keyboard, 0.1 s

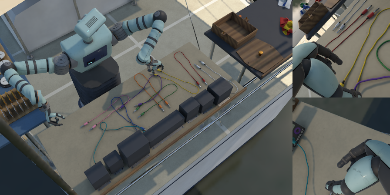R -537 1408 750, 86 50 -5, -44 71 -55, 18, tips 13 18 105, 13 61 105, 5 37 62. L 33 1504 1182, 5 100 -8, -85 0 -53, 39, tips 13 -4 105, 13 -76 105, 5 -37 62. Base. Camera 1628, -3 84 54, 100 3 0

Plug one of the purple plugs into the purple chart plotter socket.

L> a3 r1 s7 k1 e4 l1 x17 thumb 0 -5 0 index 0 3 0
